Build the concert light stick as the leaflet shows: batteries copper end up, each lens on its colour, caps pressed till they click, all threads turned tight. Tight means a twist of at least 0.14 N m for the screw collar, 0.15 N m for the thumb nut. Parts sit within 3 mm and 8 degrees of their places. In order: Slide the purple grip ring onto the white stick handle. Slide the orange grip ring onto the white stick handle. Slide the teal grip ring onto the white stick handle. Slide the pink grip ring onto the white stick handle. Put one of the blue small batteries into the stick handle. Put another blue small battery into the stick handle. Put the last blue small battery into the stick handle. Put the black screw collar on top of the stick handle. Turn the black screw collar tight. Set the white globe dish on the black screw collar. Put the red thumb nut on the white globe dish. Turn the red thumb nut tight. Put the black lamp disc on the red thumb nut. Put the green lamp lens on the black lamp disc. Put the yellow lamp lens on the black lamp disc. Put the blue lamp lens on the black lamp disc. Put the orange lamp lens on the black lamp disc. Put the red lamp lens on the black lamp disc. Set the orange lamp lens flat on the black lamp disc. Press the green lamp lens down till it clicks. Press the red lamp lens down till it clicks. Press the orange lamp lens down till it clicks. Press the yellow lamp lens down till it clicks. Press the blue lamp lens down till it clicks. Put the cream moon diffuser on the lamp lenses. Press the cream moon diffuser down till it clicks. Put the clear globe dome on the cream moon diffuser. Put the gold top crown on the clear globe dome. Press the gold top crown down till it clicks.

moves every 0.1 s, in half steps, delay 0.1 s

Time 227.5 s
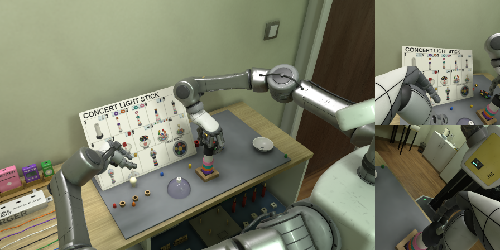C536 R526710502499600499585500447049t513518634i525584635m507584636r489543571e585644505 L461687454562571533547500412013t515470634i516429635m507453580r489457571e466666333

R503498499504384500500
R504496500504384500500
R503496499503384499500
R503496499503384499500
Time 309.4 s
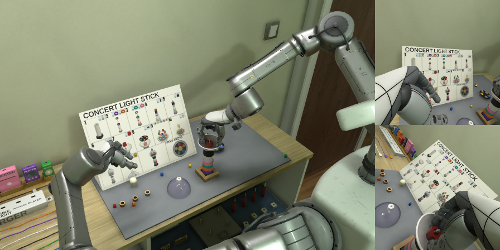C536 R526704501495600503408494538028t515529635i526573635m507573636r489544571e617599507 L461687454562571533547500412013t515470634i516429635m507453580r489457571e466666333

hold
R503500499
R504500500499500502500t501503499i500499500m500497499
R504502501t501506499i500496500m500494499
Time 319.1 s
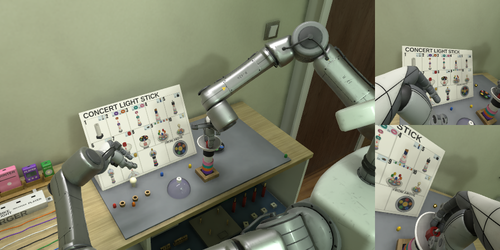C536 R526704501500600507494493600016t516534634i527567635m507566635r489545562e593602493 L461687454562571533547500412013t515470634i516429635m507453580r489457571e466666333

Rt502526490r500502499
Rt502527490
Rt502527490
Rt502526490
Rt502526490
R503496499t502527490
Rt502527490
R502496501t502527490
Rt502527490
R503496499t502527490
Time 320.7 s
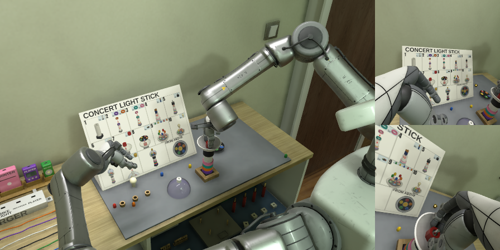C536 R525704501500600507494493600020t515531634i527568635m507567636r489547560e593602493 L461687454562571533547500412013t515470634i516429635m507453580r489457571e466666333

Rt500500499i500501500m500501500
Rt500498500i500503500m500503500
Ri500503499m500503499
hold
Ri500499500
Ri500499501
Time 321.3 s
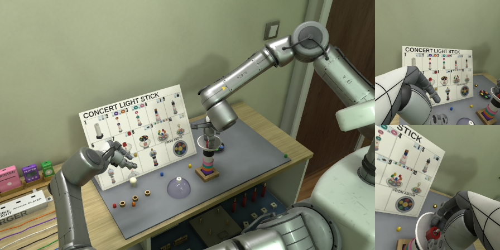C536 R525704501500600507494493600025t515530634i527572634m507571635r489547560e593602493 L461687454562571533547500412013t515470634i516429635m507453580r489457571e466666333

Ri499500501r500498505
hold
Rm500500501r500499506
Rr500499506
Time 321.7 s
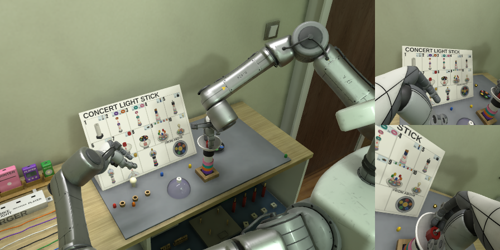C536 R525704501500600507494493600025t515529634i526571636m507571635r489545565e593602493 L461687454562571533547500412013t515470634i516429635m507453580r489457571e466666333

Rt501503500i500496500m500498500r500499506
Rt501505500i500494500m500494500r500499504
Ri500494500
Rt500501500i499499500m500499500
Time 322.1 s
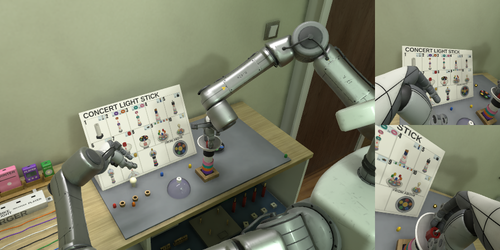C536 R525704501500600507494493600020t515532634i526568636m507568636r489544571e593602493 L461687454562571533547500412013t515470634i516429635m507453580r489457571e466666333

Rt501511497i499495498m499496498r500500498
Rt502522492i498490496m499491495r500500497
R502498501500504500500t503528489i498486495m499487494r500500497
R503498499500512500500t502526490r500500497e487502490
R503498499500528500500t502526490i497485495m499487494r500500497
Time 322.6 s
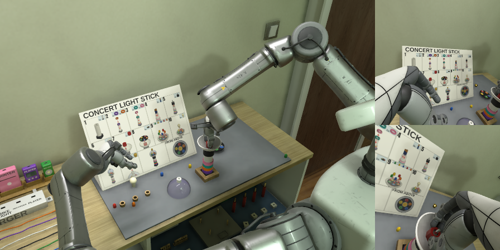C536 R525704501500600507496493600016t516535633i526566635m507567635r489544568e593602493 L461687454562571533547500412013t515470634i516429635m507453580r489457571e466666333

R503496499502548501500t502525490r500500497
R502498501500560500500t502526490i497486495r500500497
R502498501500564500500t502526491r500501497
R502498501500550500500t502526490r500501497
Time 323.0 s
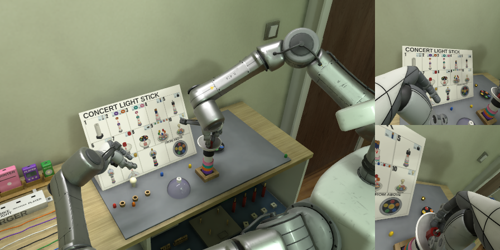C536 R525704501502600506532493594016t516534634i527566635m506567635r489544564e587606490 L461687454562571533547500412013t515470634i516429635m507453580r489457571e466666333

R503498499500526500500t502526490r500501497
Rt502526490
Rt502526490r500501498
Rt502526490r500502499
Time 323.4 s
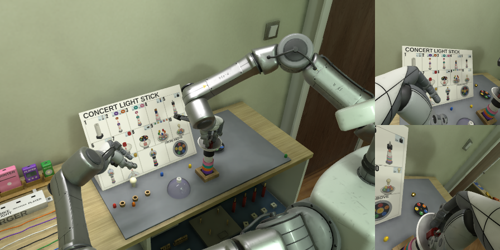C536 R525704501504600506548493587015t516534634i527565635m506567635r489545561e583609489 L461687454562571533547500412013t515470634i516429635m507453580r489457571e466666333

Rt502526490
Rt501526490
Rt501526490
Rt501526490
Rt500514496i498494498m501493498
Rt500501500i500499500m500499500
Rt500499500i500501500m500501500
hold
Rt500500499i500501499m500501499
Ri500501500
Rt500498500i500503500m500503500
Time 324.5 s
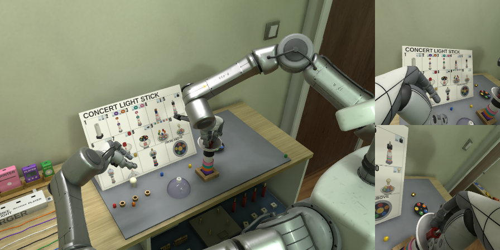C536 R525704501504600506548493587020t515532634i527567635m506569635r489547560e583609489 L461687454562571533547500412013t515470634i516429635m507453580r489457571e466666333

hold
Rm500501500
Rm500499500
Ri499501500r500498505
Ri499502500m501500500
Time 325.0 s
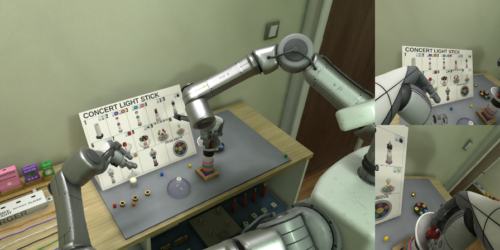C536 R525704501504600506548493587024t515530634i527570635m506571635r489547560e583609489 L461687454562571533547500412013t515470634i516429635m507453580r489457571e466666333

Rr500499506
Rt500503500i500496500m501498500r500498507
Rt501504500i500496500m500496500
Ri500496500
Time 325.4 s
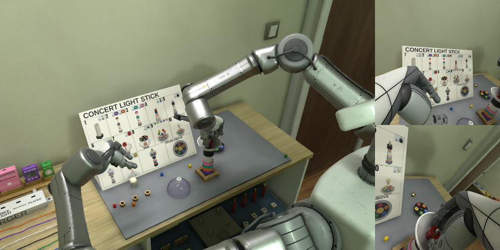C536 R525704501504600506548493587022t515531634i526569635m507570635r489544569e583609489 L461687454562571533547500412013t515470634i516429635m507453580r489457571e466666333

Rt500499500i499500500m500499500
Rt501509498i499495499m500497499r500500499
Rt502520494i498490497m500492497r500500497
R504498500500504500500t503528490i498486496m499488495
R503498499500512500500t502526490i498486495r500500497
R502498501500528500500t502526490i498485495m499487494r500500497
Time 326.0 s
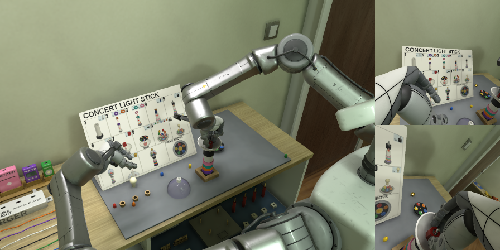C536 R525704501504600506550493586017t516535634i526567635m506568635r489543568e583610489 L461687454562571533547500412013t515470634i516429635m507453580r489457571e466666333

R502498501500548500500t502526490m500486494r500500497
R502498501500560500500t501518494i498490497m500490496r500500497
R502498501500564500500t501521493m500489496r500501497
R504498500502550501500t502524492i498491497m499487495r500501497
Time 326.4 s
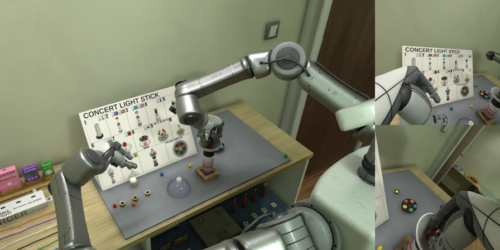C536 R525704502506600504578493563016t516534634i526564635m507569635r489543564e579616488 L461687454562571533547500412013t515470634i516429635m507453580r489457571e466666333

R504500500500524500500t502526490i498490496m499484493
Rt502526490i497490496r500501498
Rt502525490
Rt502525490r500502499
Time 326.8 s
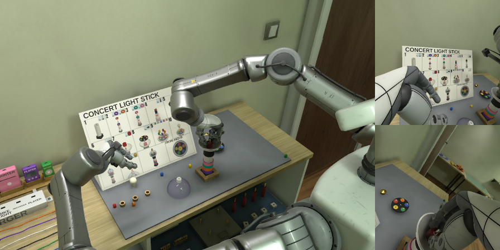C536 R525704502507600503587493549015t516535634i526564635m506568635r489545561e577620489 L461687454562571533547500412013t515470634i516429635m507453580r489457571e466666333

Rt502525490
Rt502525490
Rt501525490
Rt501525490
Rt500513496i498495498m500492497
Rt500500501i500499500m500499500
Rt500499500i500501500m500501500
hold
Rt500500499i500501500m500501500
Ri500501500m500501500
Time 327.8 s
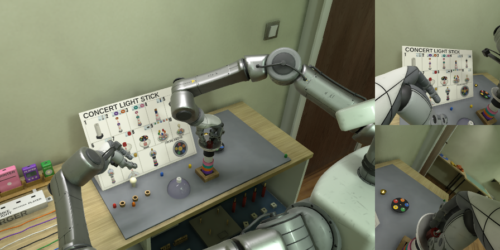C536 R525704502507600503587493549019t516533634i527566635m506570635r489546561e577620489 L461687454562571533547500412013t515470634i516429635m507453580r489457571e466666333

Rt500498500i500503500m500503500
Ri500504500
Rt500499500
Ri500501500m500499500
Rr500499501
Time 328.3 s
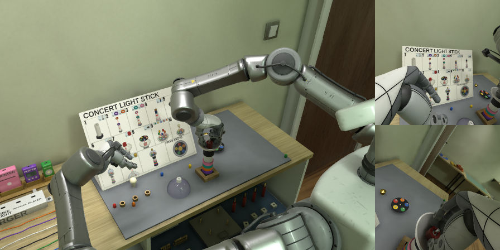C536 R525704502507600503587493549024t515531634i527570635m506573635r489546561e577620489 L461687454562571533547500412013t515470634i516429635m507453580r489457571e466666333

Rt500499500i499501500r500498505
Rr500497507
R503496499t500498500i499502500m500501500r500499506
R503494499r500500505
R504494500501476503500r500500503
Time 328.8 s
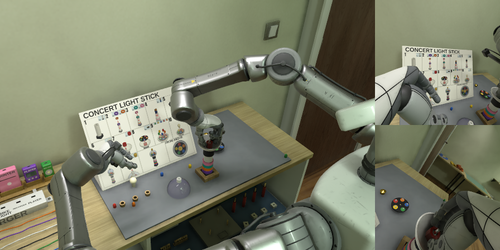C536 R525704502507600503587493549025t515530634i526571635m506572635r489543567e577620489 L461687454562571533547500412013t515470634i516429635m507453580r489457571e466666333

R505496498501432503500i500501501r500500502e518450492
R506494496500400500500m501500500r500500501
R506494496500390500500r500500501
R505496498500390500500
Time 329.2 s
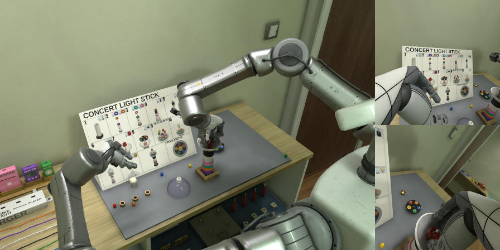C536 R525703502504600506558493581027t515529634i526573636m506573635r489544570e582611488 L461687454562571533547500412013t515470634i516429635m507453580r489457571e466666333

R506498500500390500500
R504498500500414500500
R503496497499460502500
hold
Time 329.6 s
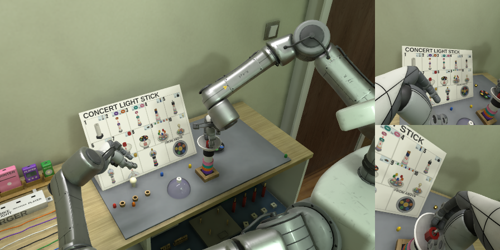C536 R526703501500600507485493599027t515529634i526573636m507573635r489544571e595601494 L461687454562571533547500412013t515470634i516429635m507453580r489457571e466666333

hold
hold
R505478504500500500500t499496501i500503500m500504500e507488494
R509458510500498500500t499493501i500507500m500507500
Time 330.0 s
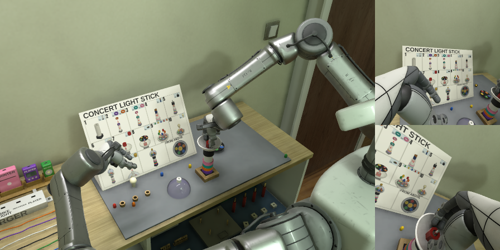C536 R525703501499600507481493598027t515529634i526573636m507573635r489544571e596601495 L461687454562571533547500412013t515470634i516429635m507453580r489457571e466666333

R520456536500492500500t498490500i500510500m500510500
R532466565497484501500t498489500i500511500m500510500
R541482585497482501500t498489500i500511500m500511500
R544492591498482499500t498489500i500510500m500511500
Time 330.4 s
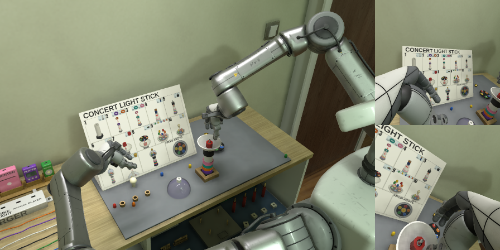C536 R529695509499600506475494597048t513519634i526583636m507583636r489544571e606596499 L461687453562571533547500412013t515470634i516429635m507453580r489457571e466666333

R544498591498482499500t498490500i500510500m500511500
R542502588498482499500t499493499
R541512587498480499500i500504499e564526540
R538528582498478499500
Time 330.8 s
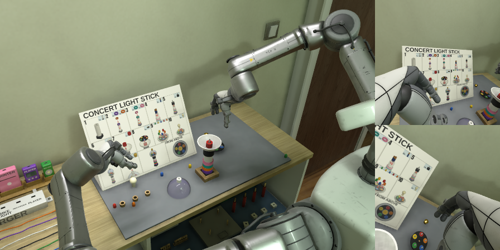C536 R537694529499600504462496592074t511506634i526596636m507597636r489544571e623599509 L461687454562571533547500412013t515470634i516429635m507453580r489457571e466666333

R532554565497476501500
R523576546497476501500
R512590524498478499500
R505594509498482499500
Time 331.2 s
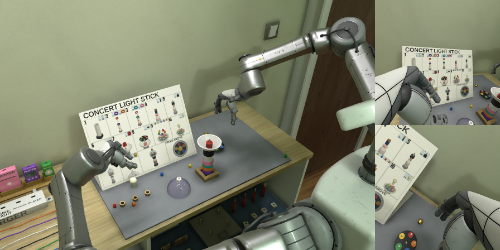C536 R544706543499600502446498584076t511505634i526597635m507597636r489544571e632609518 L461687454562571533547500412013t515470634i516429635m507453580r489457571e466666333

R503594499500482500500e477554519
R503588497500484500500e474552516
R503568499500488500500e480548513
R503546499499492502500e487538510
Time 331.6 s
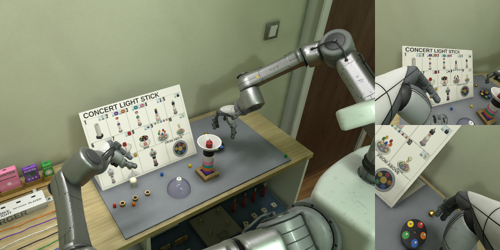C536 R544726544500600501435500576076t511505634i526597635m507597636r489544571e629620522 L461687454562571533547500412013t515470634i516429635m507453580r489457571e466666333

R503522497499496502500e491522505
R503506499e493510501
R503498499500500500500
hold
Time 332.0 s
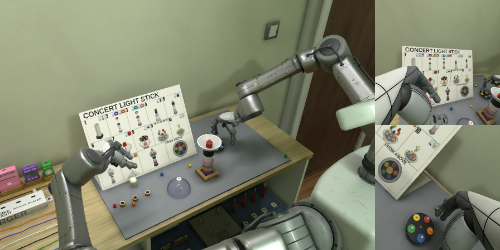C536 R544733544500600500432500573076t511505634i526597635m507597636r489544571e627625523 L461687454562571533547500412013t515470634i516429635m507453580r489457571e466666333

hold
R488504497
R473514493
R467524491
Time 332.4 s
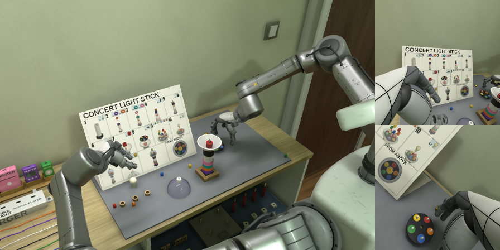C536 R543733544500600500432500573076t511505634i526597635m507597636r489544571e626625523 L461687454562571533547500412013t515470634i516429635m507453580r489457571e466666333

R473530491
R487530495
R498522499
R503512497
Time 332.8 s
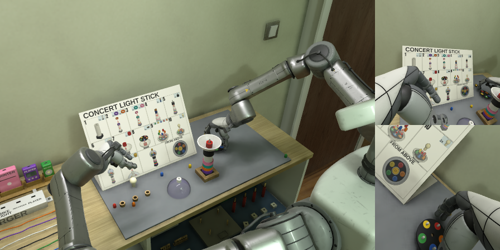C536 R537739543500600500432500573076t511505634i526597635m507597636r489544571e620630523 L461687454562571533547500412013t515470634i516429635m507453580r489457571e466666333

hold
R503498499
hold
Rt501503500i500497500m500498499
Rt501506500i500494500m500495499
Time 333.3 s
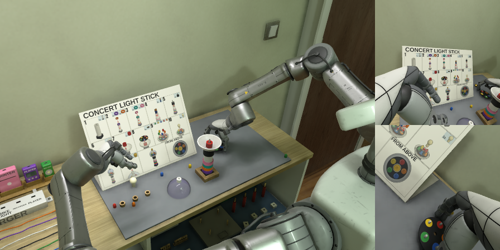C536 R537741543500600500432500573076t511505634i526597635m507597636r489544571e619632523 L461687454562571533547500412013t515470634i516429635m507453580r489457571e466666333

Rt501506500i500493500m500495500
Rt501506500i500494500m500495500
Rt501505500i500494500m500495500
Rt500500501i500494500m499500500
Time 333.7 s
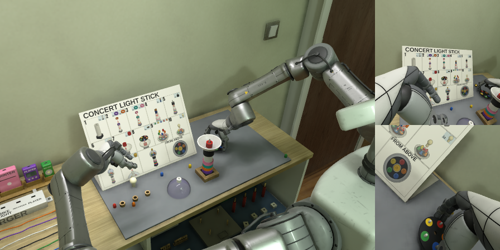C536 R537741543500600500432500573064t512511634i526590635m507592635r489544571e619632523 L461687454562571533547500412013t515470634i516429635m507453580r489457571e466666333

Rt500502500i500499500m500499500
Rt501509500i499498500m500497500r500500499
Rt501516499i499496500m500494500r500500497
Rt501516499i499493500m500493499
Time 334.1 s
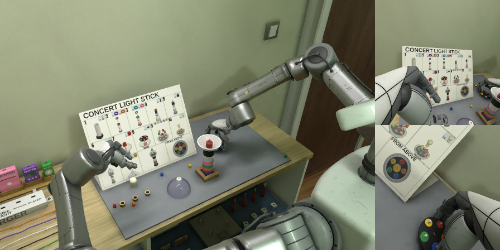C536 R537741543500600500432500573062t512511634i526588635m507591635r489544571e619632523 L461687454562571533547500412013t515470634i516429635m507453580r489457571e466666333

R503496499t501515499i499491500m500492499r500500497
R501478496t501514498r500500497
R501456492t501515498i499491499r500500497
R497432480t501515498r500500497
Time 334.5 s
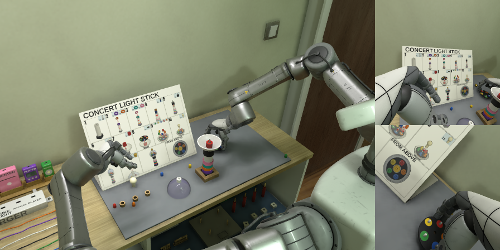C536 R537739542500600500432500573060t512513634i526588636m507590635r490544567e620631523 L461687454562571533547500412013t515470634i516429635m507453580r489457571e466666333

R493416469t501515499r500501497e506446485
R493410465t501515498r500501497e507442481
R493410463t501515499r500501497e510446480
R493408465t501516499e512450481
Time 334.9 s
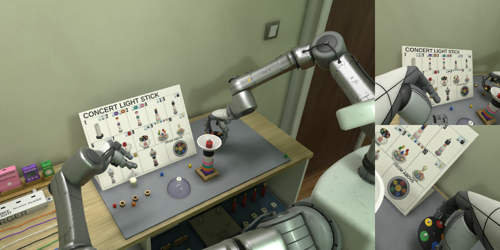C536 R535723537500600500432500573060t512513634i526588635m507590635r489545563e622619520 L461687454562571533547500412013t515470634i516429635m507453580r489457571e466666333

R491408464t501516499r499501498e510450480
R491416453t501516498r499502499e504454478
R486424443t500516498e495458474
R481444428t500516498e481466473
